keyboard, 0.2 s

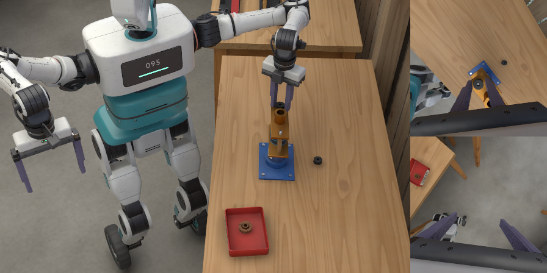R -404 1108 983, 0 100 0, -89 0 -45, 128. L 218 1270 1426, 0 100 0, 83 0 -56, 39. Camera 2301, -2 70 71, 100 2 0

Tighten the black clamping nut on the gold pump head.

L> x39
